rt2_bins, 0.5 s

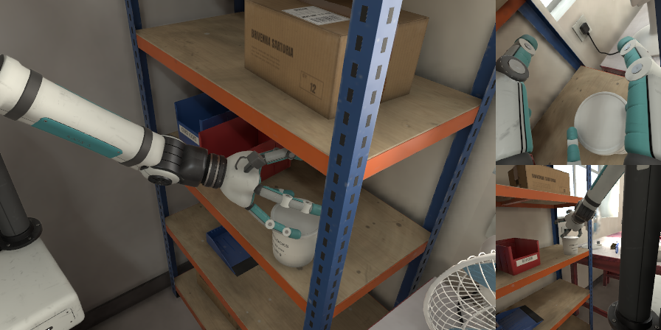R 331 597 491, 59 74 -31, -20 -23 -95, 144, tips 0 -87 147, 81 -26 149, 52 59 150, -51 52 151, -79 -26 149. Camera 685 142 947, -60 55 -57, 67 74 1

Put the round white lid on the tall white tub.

0 127 127 123 128 128 128 4 128 128 128 128 128 128 128 128 128 128 128 128 128 128 128
